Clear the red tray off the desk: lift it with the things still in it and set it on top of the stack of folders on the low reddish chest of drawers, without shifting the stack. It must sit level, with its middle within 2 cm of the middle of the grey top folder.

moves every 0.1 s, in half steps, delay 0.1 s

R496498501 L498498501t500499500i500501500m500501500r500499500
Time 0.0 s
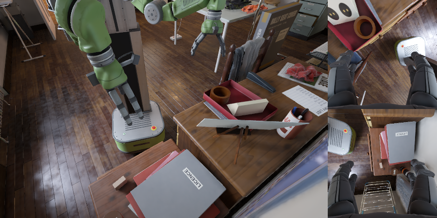C546 R464592339515599497553489416126t518426647i518574647m482574647r482426647e417554404 L548603439497599489400498508126t518574647i518426647m482426647r482574647e486566479

R494498500 L500498500499506498500t500494500i500506500m500506500r500494500
R488498495500502500500 L504500501499516496500t500488500i500512500m500512500r500488500
R478498490500506500500 L510500499496532495500t500489500i500511500m500511500r500489500
R467498483500508500500 L518500498495548491500t500491500i500511500m500511500r500489500
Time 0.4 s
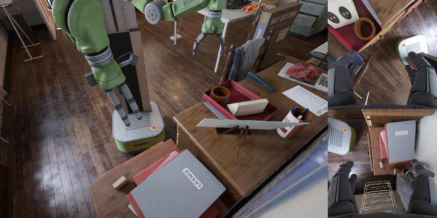C546 R462591338515599497551490414126t518426647i518574647m482574647r482426647e416553403 L550603439498599488402500521110t518563647i518437647m482437647r482563647e487566479

R455500477500510500500 L526500496493562485500t500494500i500511500m500511500r500489500
R445500472500512500500 L534502493493570484500t500495500i500511500m500511500r500489500
R435498469500512500500 L537502492494572483500t500495500i500511500m500511500r500489500
R428496467500514500500 L542502493496574480500t500493500i500511500m500511500r500489500
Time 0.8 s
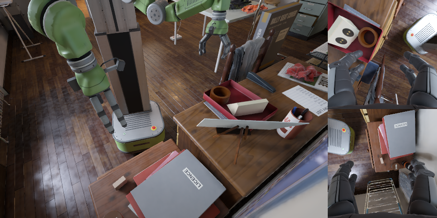C546 R451592331514599496543490411126t518426647i518574647m482574647r482426647e411554401 L558604437502599484425512565089t518555647i518450647m482450647r482550647e490567478

R426498467500516500500 L542504495496574480500t500492500i500511500m500511500r500489500
R425500470498516501500 L544504494496574480500t500492500i500511500m500511500r500489500
R426498474498516501500 L544502494497574478500t500491500i500512500m500512500r500488500
R429498477500514500500 L545502496498574475500t500491500i500512500m500512500r500488500
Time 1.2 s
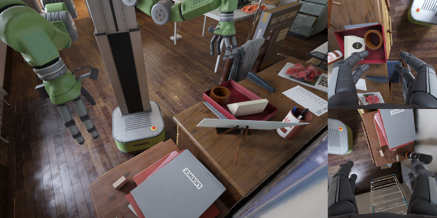C546 R435592324514599494532489406126t518426647i518574647m482574647r482426647e404554398 L568605435506598479475522594066t518545647i518463647m482463647r482537647e496566476

R438498482500512500500 L543504497498572475500t500492500i500511500m500511500r500489500
R448500488500510500500 L539502496500572475500t500489500i500506500m500506500r500494500
R461500491500508500500 L535502497502572474500t500488500i500503500m500503500r500497500
R475498495 L530502501502572474500t500498499i500504499m500504499r500496499
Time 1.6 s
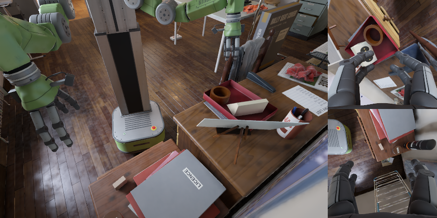C546 R424592320514599493525490404126t518426647i518574647m482574647r482426647e398554396 L577606433510596475532521593043t518532647i518473647m482473647r482527647e501566475

R487498498498502501500 L525502500501572472500t500493498i500514496m500514496r500486496
R494498500 L519502500503572472500t500496500i500500499m500500499r500500499
L511500503505572471500t500493499i500506499m500506499r500494499
L504498505505570469500t500499501i500493502m500493502r500507502
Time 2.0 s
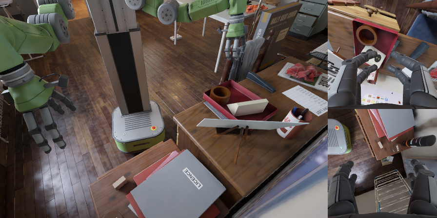C546 R422591320514599492524489404126t518426647i518574647m482574647r482426647e398554396 L582606433515594470578507562031t518526646i518479645m482479645r482521645e501566475

L496498506505570469500
L491498505507570468500
L492498507508570468500
L492498507508570468500
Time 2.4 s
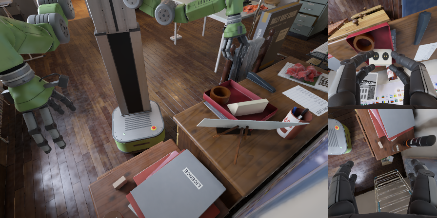C546 R422592320513599492524489404126t518426647i518574647m482574647r482426647e398554396 L581606434520592466598484513036t518526647i518474647m482474647r482526647e497567477

L490500508508568468500
L488500508510568465500
L488500508512568465500
Re499496498 L488500508512566465500e479520507
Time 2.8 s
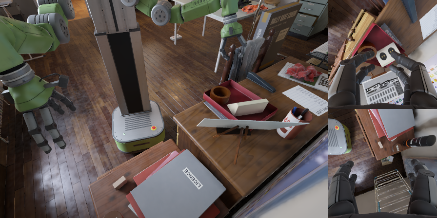C546 R422592320513599492524489404126t518426647i518574647m482574647r482426647e398554396 L579607435524589461584461462036t518526647i518474647m482474647r482526647e492568479

L488498508510560467500
L490498508510552472500
L494498506507540477500
L495500504505526484500
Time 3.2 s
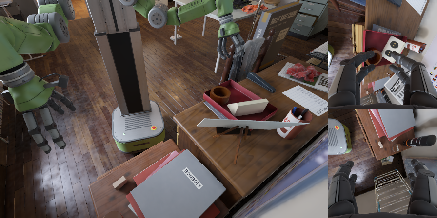C546 R422592320513599492524489404126t518426647i518574647m482574647r482426647e398554396 L577606436527586458553450431036t518526647i518474647m482474647r482526647e489574480

L497500503504514492500
L497498503501506497500
hold
hold
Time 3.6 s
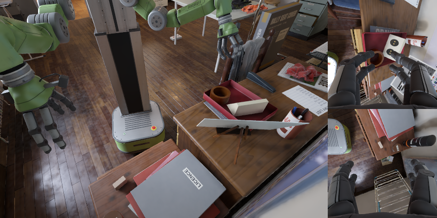C546 R422592320513599492524489404126t518426647i518574647m482574647r482426647e398554396 L577606436527586457546449427036t518526647i518474647m482474647r482526647e488575481

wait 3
R497498505 L499498503
hold
R497498503
hold
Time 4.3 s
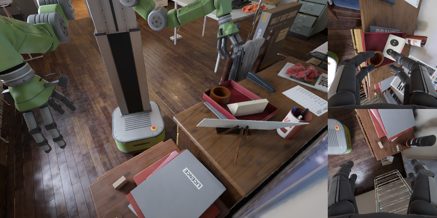C546 R422591320514599492524489404126t518426647i518574647m482574647r482426647e398554397 L577606437527586457546449427036t518526647i518474647m482474647r482526647e488575481

hold
hold
R499506503 L499506503
R499520503e501518497 L499520503e506540498
R499534503e501534497 L499534503e506554498
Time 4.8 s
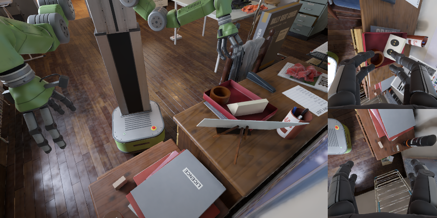C546 R422594320513599492524489404126t518426647i518574647m482574647r482426647e398556397 L577608437528586457546449427036t518526647i518474647m482474647r482526647e489578481

R499546503e501546497 L498546501e502552499
R498552501e499550498 L498552501e498548501
R499554503e499550498 L496554501e498550501
R497548503e501546497 L499548503e500548500
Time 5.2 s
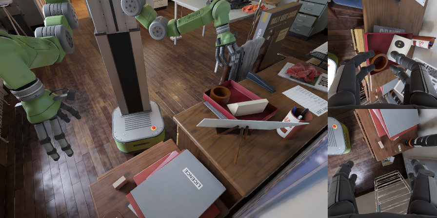C546 R422605320513599492524489404126t518426647i518574647m482574647r482426647e397567397 L577620437527586457546449427036t518526647i518474647m482474647r482526647e488590481

R497544503e501544497 L499542503e500544500
R499544503e501544497 L499542503e500544500
R499542503e501544497 L498542501e500544500
R498542501e501542497 L498542501e500544500
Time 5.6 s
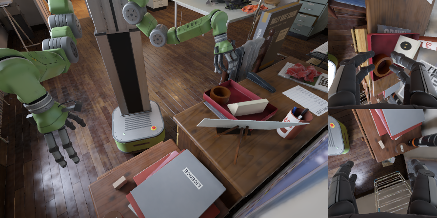C546 R422615320513599492524489404126t518426647i518574647m482574647r482426647e397577397 L577630437527586457546449427036t518526647i518474647m482474647r482526647e488599481

R498540501e501540496 L498542501e500544500
R499538503e501540497 L499538503e502542499
R499528503e501534496 L499528503e504538499
R499516503e501522496 L499514503e504526499
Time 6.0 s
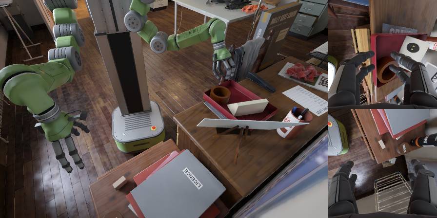C546 R422623320513599492524489404126t518426647i518574647m482574647r482426647e397585397 L577638437527586457546449427036t518526647i518474647m482474647r482526647e488609481

hold
hold
hold
hold
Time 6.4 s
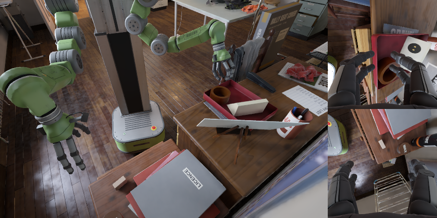C546 R422624320513599492524489404126t518426647i518574647m482574647r482426647e398586397 L577639437527586457546449427036t518526647i518474647m482474647r482526647e489610481

hold
L500508500t500494500i500505500m500505500r500495500
L500518500
L500528500t500494500i500505500m500505500r500495500
L501534502t500494500i500505500m500505500r500495500
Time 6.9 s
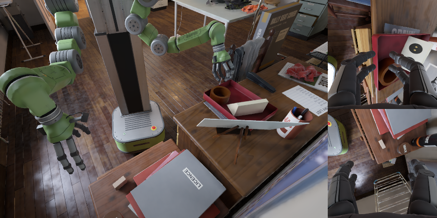C546 R422624320513599492524489404126t518426647i518574647m482574647r482426647e398586397 L577642437527586457546449427027t518521647i518478647m482478647r482522647e488611481

L501534502i500505500m500505500r500495500
L501530502t500496499i500506499m500506499r500494499
L498522501t500489496i500516494m500516494r500484494
L498514501t500501500i500501500m500501500r500499500
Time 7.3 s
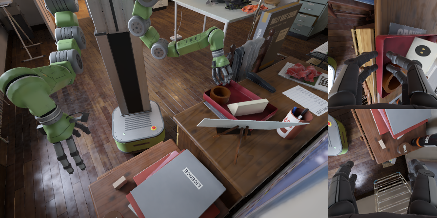C546 R422624320513599492524489404126t518426647i518574647m482574647r482426647e397586397 L577649436527586457546449427015t518515646i518484646m482484646r482516646e488618481

L499506503t500503501
Li500493503m500493503r500507503e504524501
Lr500503501e504522501
Re499498498 Li500499500m500499500e504514499
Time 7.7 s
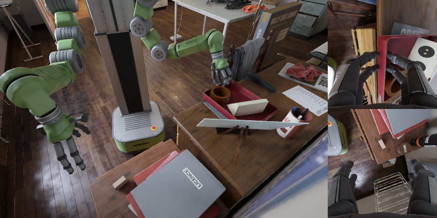C546 R422624320513599492524489404126t518426647i518574647m482574647r482426647e397586397 L577650437528586457546449427015t518515646i518484647m482484646r482516647e489620480

hold
hold
Lt500498500i500503500m500503500r500497500
Lt500495500i500504500m500504500r500495500
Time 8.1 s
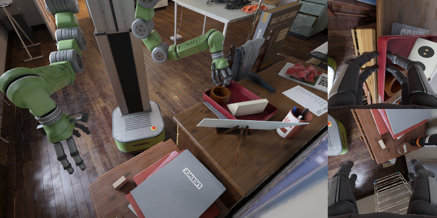C546 R422624320513599492524489404126t518426647i518574647m482574647r482426647e397586397 L577650437527586457546449427016t518516646i518484646m482484646r482516647e489621480

Li500504500m500504500r500495500
Lt500495500i500505500m500505500r500495500
Lt500495500i500505500m500505500r500495500
Lt500495500i500505500m500505500r500495500
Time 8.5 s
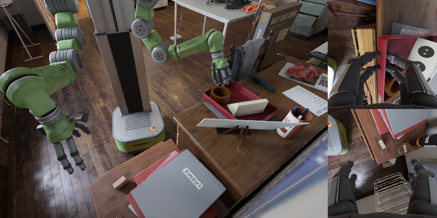C546 R422624320513599492524489404126t518426647i518574647m482574647r482426647e398586397 L577650437527586457546449427005t518510647i518489647m482489647r482510647e489621480

Lt500501500i500499500m500499500r500494500
L498500501t500494497i500509496m500509496r500492496
Lt500484492i500523488m500523488r500478488
Lt500475485i500534478m500534478r500467477
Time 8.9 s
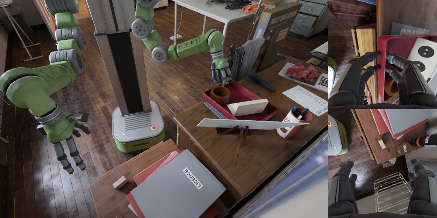C546 R422624320513599492524489404126t518426647i518574647m482574647r482426647e398586397 L577650437527586457546449427001t518508646i518491646m482491646r482507647e489621480

Lt500474484i500536476m500536476r500465475
L498496501
L498492501t500475485m500535477
L498484501i500535477
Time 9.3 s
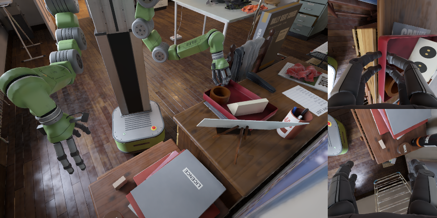C546 R422624320513599492524489404126t518426647i518574647m482574647r482426647e398586397 L577651437527587458547450427000t518507646i518491646m482492646r482507646e490621480

L499476503
L499468503
L499464503
L498464501
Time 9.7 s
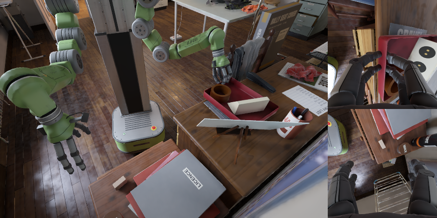C546 R422624320513599492524489404126t518426647i518574647m482574647r482426647e397586397 L577645437527587459546451426000t518507646i518492646m482492646r482507646e491620480

L498468501
L499476503
L499484503
L499490503
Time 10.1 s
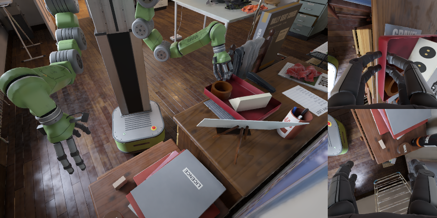C546 R422624320513599492524489404126t518426647i518574647m482574647r482426647e398586397 L577641437527587459546451426000t518507646i518492646m482492646r482507646e493619479

L496492501493500498500
L496494501
L497496503493500498500
hold
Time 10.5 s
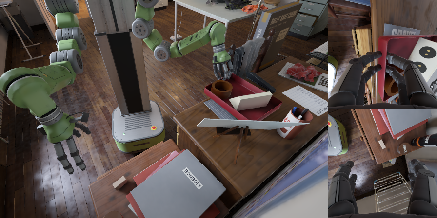C546 R422624320513599492524489404126t518426647i518574647m482574647r482426647e398586397 L577641437527586457546449427000t518507646i518492646m482492646r482507646e492619480

hold
hold
hold
L499484503
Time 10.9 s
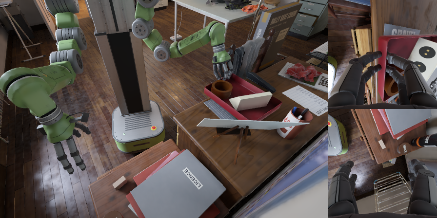C546 R422624320513599492524489404126t518426647i518574647m482574647r482426647e398586397 L577641437527586457546449427000t518507646i518492646m482492646r482507646e492619480

L499468503494498500500
L501446504
L501428504
L499410498493500498500
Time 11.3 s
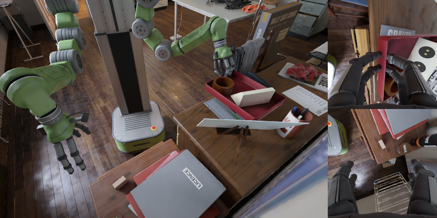C546 R422624320513599492524489404126t518426647i518574647m482574647r482426647e398586397 L578631437528586457547449428000t518507646i518492646m482492646r482507646e496616479

L495398491
L493394484493502498500
L488394477
L483398468493504498500
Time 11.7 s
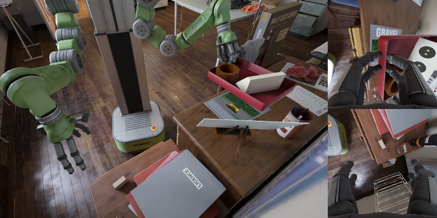C546 R422624320513599492524489404126t518426647i518574647m482574647r482426647e398586397 L577609433528585455546447429000t518507646i518492646m482492646r482507646e504607476

L479400461
Re499502498 L474408452493504498500e512434477
L466416442495504497500
R496498501500500500500 L457428434495506497500
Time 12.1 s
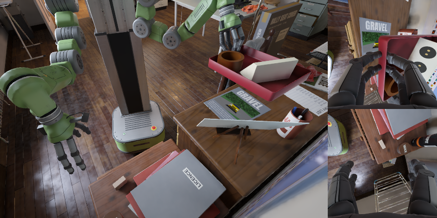C546 R422624320513599492524489404126t518426647i518574647m482574647r482426647e398587397 L572590422527585454544447428000t518507646i518492646m482492646r482507646e507593471

L451440428
L446452423494504500500
L439464421494504500500
L433474423494504500500
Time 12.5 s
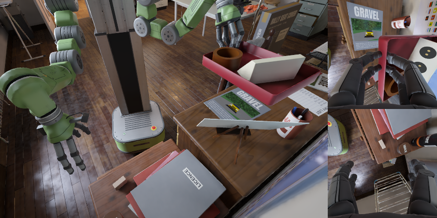C546 R422624320513599492524489404126t518426647i518574647m482574647r482426647e398587396 L561581405525585453542447426000t518507646i518492646m482492646r482507646e505587464

L428482427495504497500
L423488430495504497500
L421492433494504500500
L420494436
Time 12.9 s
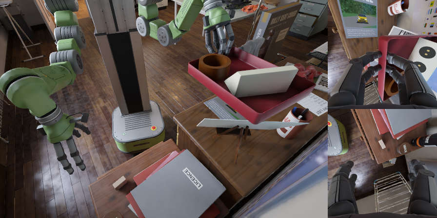C546 R422624320513599492524489404126t518426647i518574647m482574647r482426647e398587396 L545579388525585453540447425000t518507646i518492646m482492646r482507646e500586456

L417496439
L415498439
L413498440496502499500
L414496442
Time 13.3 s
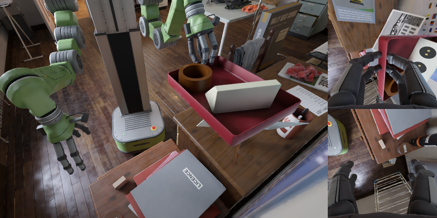C546 R422624320513599492524489404126t518426647i518574647m482574647r482426647e398587396 L527580374524585453539447425000t518507646i518492646m482492646r482507646e493587449

L414494442
L412492444
L412492444496500501500
L414496444i500534478r500465474
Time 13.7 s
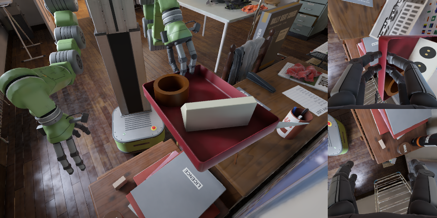C546 R422624320513599492524489404126t518426647i518574647m482574647r482426647e398587397 L508580360524585453539447425000t518507646i518492646m482492646r482507646e485584440

L417502445496500501500
L419520446496498501500
L427538450
L445562459496496501500
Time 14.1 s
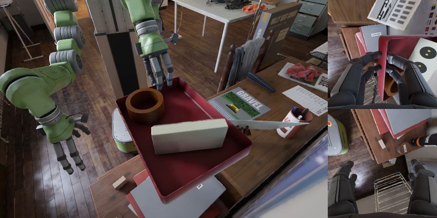C546 R422624320513599492524489404126t518426647i518574647m482574647r482426647e398587397 L490585348524586455541449424000t518507646i518492646m482492646r482507646e477585431

L465582471
L483594480494494502500
L494598489494494502500
L503600495496494501500
